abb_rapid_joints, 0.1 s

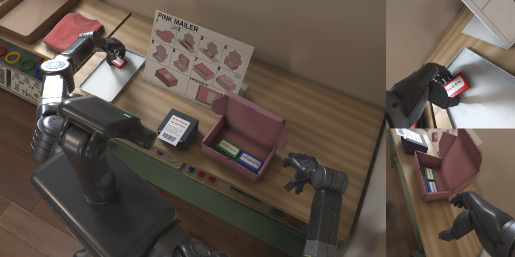R joints 42 47 -35 95 75 -71 -27, 501 -241 877, 0 0 -100, 59 81 0, 83, tips 15 -2 124, 21 95 125, 4 96 125, -12 97 122, -28 97 106. L joints 55 57 -67 29 108 -33 -43, 515 673 759, 0 14 -99, -100 -6 -1, 50, tips 15 -14 125, 21 -79 125, 4 -79 126, -13 -77 122, -27 -78 109. Torso joints 295. Base. Camera -81 -317 1924, 40 35 -84, 67 -74 1
T_ROB_R: MoveAbsJ [41.7,47.5,-34.6,95.2,75.1,-70.8,-27.1], vmax, fine, tool0;
T_ROB_R: g_MoveTo 82.7;
T_ROB_R: Set_thumb [15.2,-2.1,124.0];
T_ROB_R: Set_index [20.6,95.3,125.1];
T_ROB_R: Set_middle [4.0,95.8,125.1];
T_ROB_R: Set_ring [-12.4,96.6,121.9];
T_ROB_R: Set_little [-27.5,96.8,106.2];
T_ROB_L: MoveAbsJ [55.0,57.1,-66.6,29.3,107.5,-33.5,-43.5], vmax, fine, tool0;
T_ROB_L: g_MoveTo 50.4;
T_ROB_L: Set_thumb [15.2,-13.7,124.6];
T_ROB_L: Set_index [20.9,-79.2,125.2];
T_ROB_L: Set_middle [3.8,-79.0,125.7];
T_ROB_L: Set_ring [-12.5,-76.9,121.9];
T_ROB_L: Set_little [-27.3,-78.2,109.2];
Set_torso [295.0];
Set_base [0.0,0.0,0.0];

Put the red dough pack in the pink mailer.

T_ROB_R: g_MoveTo 82.4;
T_ROB_R: Set_thumb [15.4,-1.9,124.1];
T_ROB_R: Set_index [20.6,94.8,125.5];
T_ROB_R: Set_middle [4.0,95.2,125.1];
T_ROB_R: Set_ring [-12.3,95.9,121.9];
T_ROB_R: Set_little [-27.8,96.2,106.4];
T_ROB_L: MoveAbsJ [55.0,56.9,-66.7,28.9,107.4,-33.8,-43.6], vmax, fine, tool0;
T_ROB_L: g_MoveTo 31.7;
T_ROB_L: Set_thumb [17.3,-44.7,116.6];
T_ROB_L: Set_index [20.9,-66.1,122.7];
T_ROB_L: Set_middle [3.8,-71.6,123.1];
T_ROB_L: Set_ring [-12.5,-72.9,120.9];
T_ROB_L: Set_little [-27.3,-78.3,109.4];
Set_base [0.0,-0.1,0.0];
